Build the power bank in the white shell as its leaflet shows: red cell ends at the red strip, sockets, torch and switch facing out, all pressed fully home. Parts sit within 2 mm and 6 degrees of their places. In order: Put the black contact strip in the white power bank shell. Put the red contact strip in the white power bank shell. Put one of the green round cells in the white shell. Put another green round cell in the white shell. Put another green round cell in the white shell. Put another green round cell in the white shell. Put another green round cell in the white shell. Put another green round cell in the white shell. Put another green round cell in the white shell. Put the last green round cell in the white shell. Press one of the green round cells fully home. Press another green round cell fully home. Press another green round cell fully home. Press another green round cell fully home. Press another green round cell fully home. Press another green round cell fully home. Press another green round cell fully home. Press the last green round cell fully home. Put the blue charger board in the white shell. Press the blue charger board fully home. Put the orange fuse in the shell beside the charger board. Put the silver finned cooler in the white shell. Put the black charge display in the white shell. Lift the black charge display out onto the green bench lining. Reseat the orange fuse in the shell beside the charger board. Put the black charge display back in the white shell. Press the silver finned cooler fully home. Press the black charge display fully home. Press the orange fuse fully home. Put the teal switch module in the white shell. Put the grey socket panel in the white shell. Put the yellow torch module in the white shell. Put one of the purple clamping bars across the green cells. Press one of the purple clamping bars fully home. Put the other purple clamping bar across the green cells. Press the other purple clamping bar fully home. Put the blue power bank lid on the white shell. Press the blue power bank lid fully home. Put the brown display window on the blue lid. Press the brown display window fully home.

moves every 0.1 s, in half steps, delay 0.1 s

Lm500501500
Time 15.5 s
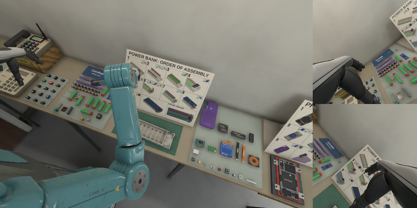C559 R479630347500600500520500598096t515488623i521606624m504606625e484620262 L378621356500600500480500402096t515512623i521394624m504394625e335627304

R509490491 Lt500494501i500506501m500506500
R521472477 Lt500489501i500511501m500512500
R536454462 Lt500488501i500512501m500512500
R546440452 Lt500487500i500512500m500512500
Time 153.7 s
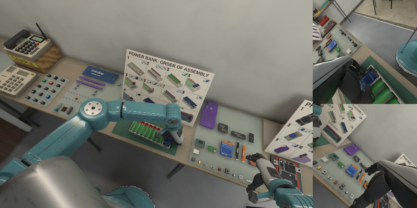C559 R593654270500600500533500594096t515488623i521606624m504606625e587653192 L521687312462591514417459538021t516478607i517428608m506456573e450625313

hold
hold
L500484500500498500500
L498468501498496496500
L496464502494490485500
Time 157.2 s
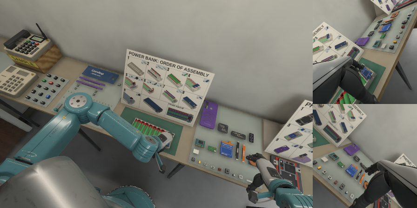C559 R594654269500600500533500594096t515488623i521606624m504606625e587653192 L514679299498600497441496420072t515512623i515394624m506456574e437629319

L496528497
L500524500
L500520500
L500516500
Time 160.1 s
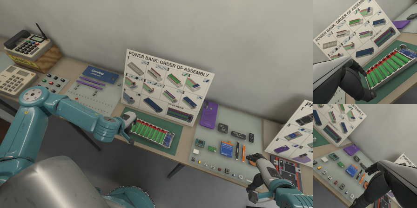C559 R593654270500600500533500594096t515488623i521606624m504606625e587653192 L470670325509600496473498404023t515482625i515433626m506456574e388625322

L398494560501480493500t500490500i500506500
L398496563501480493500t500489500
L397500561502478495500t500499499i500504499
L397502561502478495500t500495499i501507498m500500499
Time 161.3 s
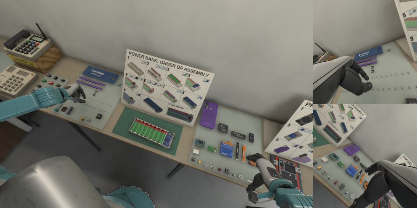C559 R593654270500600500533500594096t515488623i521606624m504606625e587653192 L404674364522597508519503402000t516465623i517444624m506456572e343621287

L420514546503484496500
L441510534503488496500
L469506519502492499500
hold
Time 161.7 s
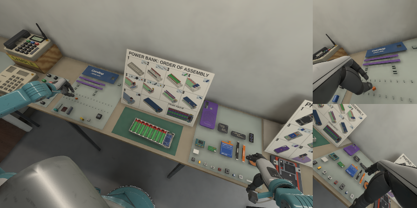C559 R593654270500600500533500594096t515488623i521606624m504606625e587653192 L391676371524596511528504404004t515467624i516440625m506456574e342621284

L500500500
hold
hold
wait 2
L511514494
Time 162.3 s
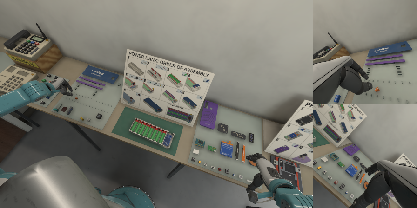C559 R593654270500600500533500594096t515488623i521606624m504606625e587653192 L391676372523597511528504404004t515467624i516440625m506456574e342621284

L520526487500498500500
L518536488
L511538494
L505534497
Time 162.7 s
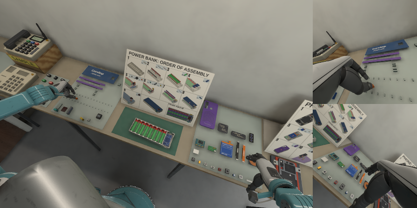C559 R594654269500600500533500594096t515488623i521606624m504606625e587653192 L394682370523597512529504404004t515467624i516440625m506456574e343622286

L502526499
L500514500
hold
hold
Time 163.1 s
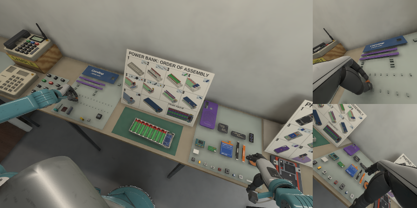C559 R594654269500600500533500594096t515488623i521606624m504606625e587653192 L394686369523597512529504404004t515467624i516440625m506456574e343623286

Lt500497500i500501500
Lt500494500i500503500
hold
Lt500494500i500504501
Lt500493499i500504500
Lt500493499i501505500
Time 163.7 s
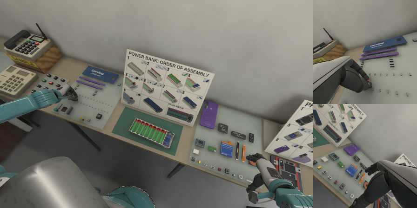C559 R594654269500600500533500594096t515488623i521606624m504606625e587653192 L394686369524597512529504404000t515464625i516443626m506456574e343623286

Lt500495499
Lt500492497i501507497m500500498
Lt500491497i501508497m500500497
Lt500489497i501508497m500500497
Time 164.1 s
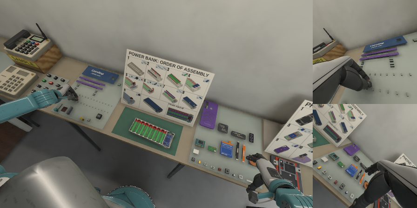C559 R594654269500600500533500594096t515488623i521606624m504606625e587653192 L394686369524597512529504404000t515462625i516445626m506456573e343623286

Lm500500497
L498500501m500500497
L498484501t501490497m500500497
L503464501
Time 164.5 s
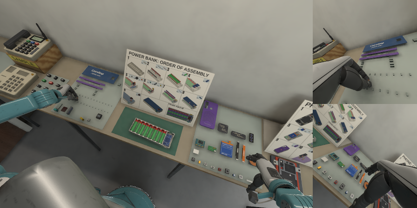C559 R594654269500600500533500594096t515488623i521606624m504606625e587653192 L394685369523597511529504404000t515461625i516445626m506456569e343623286

L517458493502502499500t501493498i501507498m500500497
L534466483504504500500i501506498
L561474474505508502500t501494498m500500499
L584480465505512502500m500500501
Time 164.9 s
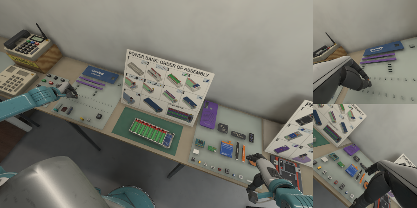C559 R593654269500600500533500594096t515488623i521606624m504606625e587653192 L399678367524596513527506404000t515461625i516444626m506456566e343622286

L599482457507514501500
L607482453507516501500
L610482451507518501500
L611484453507516501500e544518556
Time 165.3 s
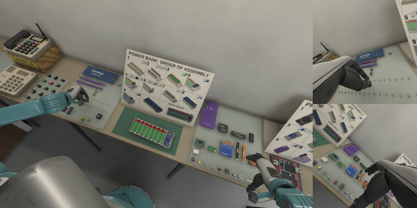C559 R593654269500600500533500594096t515488623i521606624m504606625e587653192 L421673358524596516517512402000t515461625i516445626m506456567e348626294

L611488453509516500500e556520561
L611490453509516500500e566524562
L610492451509516500500e575530562
L610494451509518500500e587530559
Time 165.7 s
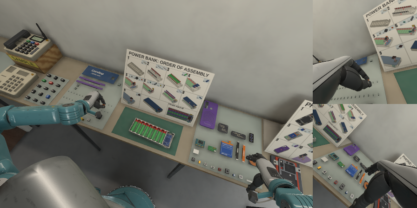C559 R593654270500600500533500594096t515488623i521606624m504606625e587653192 L445671348526595519505518402000t515461625i516445626m506456568e362631308

L611498453509518500500e594530555
L611502453509516500500e602528549
L610504451508516498500e611526540
L610508451508516498500
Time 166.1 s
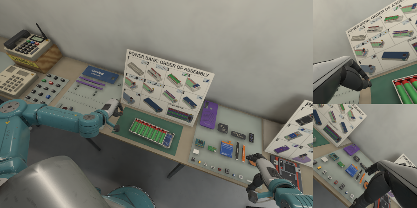C559 R593654270500600500533500594096t515488623i521606624m504606625e587653192 L469670338529593522493525403000t515461625i516445626m506456568e384637319

L610510451508518498500
L610514451508518498500e609524511
L608514452508516498500e608518502
L608516452508516498500e605518495
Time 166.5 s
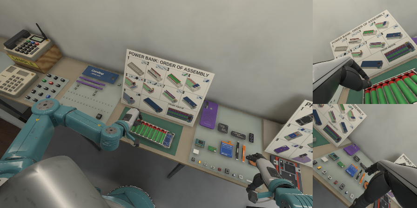C559 R593654270500600500533500594096t515488623i521606624m504606625e587653192 L496673326533591524480531407000t515461625i516445626m506456568e408642321

L607518453509516495500e600518486
L603520455509516495500t501492498i501507498e592516481
L585516463505514497500e574510480
L560512472504510498500t501491498i501508498m500500499e552508483
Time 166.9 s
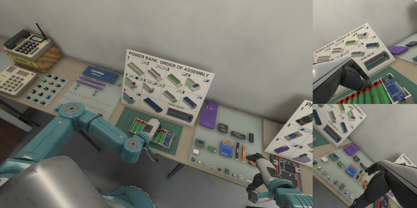C559 R593654270500600500533500594096t515488623i521606624m504606625e588653192 L515676318537589525472537411000t515461625i516444626m506456568e427645318

L533506484t501491497i501509497m500500498
Lt501492498i501508498
L501500502t501494498i501506498
Lm500500501
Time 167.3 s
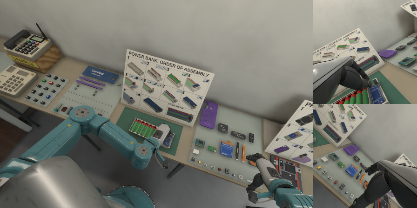C559 R593654270500600500533500594096t515488623i521606624m504606625e588653192 L521678315538589525469538413000t515461625i516444626m507456566e431646317

hold
Lm500500502
hold
hold
L500508500
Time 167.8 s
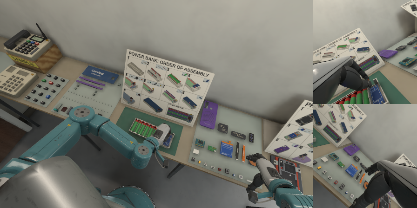C559 R593654270500600500533500594096t515488623i521606624m504606625e587653192 L521677315539589525469538413000t515461625i516444626m507456568e431646317

L500518500502500499500
L500522500
L499520498
L499514498
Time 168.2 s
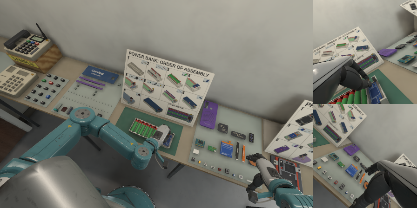C559 R593654270500600500533500594096t515488623i521606624m504606625e587653192 L521682315539588526470539413000t515461625i516444626m507456568e430648316

L500510500t501495499i501505499
Lt500498500i500502500
Lt500501500i500499500
Lt500501500
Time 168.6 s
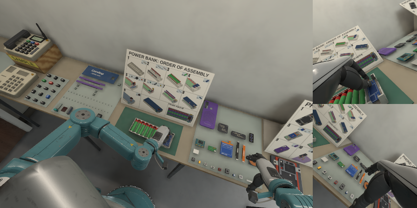C559 R593654270500600500533500594096t515488623i521606624m504606625e587653192 L521683315539588526470539413000t515462626i516444627m507456568e430649316

Lt500502499i500498499
Lt500502500i499497500
Lt500506500i499494500m500500501
Lt500505500i499496500m500500502
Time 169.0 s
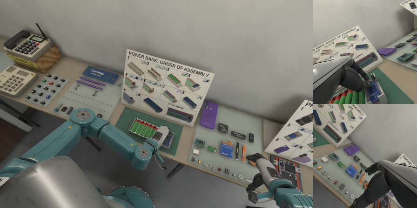C559 R593654270500600500533500594096t515488623i521606624m504606625e587653192 L521683315539588526470539413002t515465625i515440626m507456568e430649316

Lt500503499i500499499
Lt500500499m500500502
Lm500500502
Lm500500502
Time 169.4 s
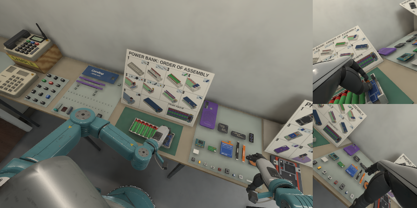C559 R593654270500600500533500594096t515488623i521606624m504606625e587653192 L521683315539588526470539413005t515467624i516440625m507456571e430649316

Lm500500502
hold
Lm500500502
L500498500
L496480502m500501501
L490464503499502503500t500503500i499497500e492474511
L468464508497506504500t500504500i499496500e468470520
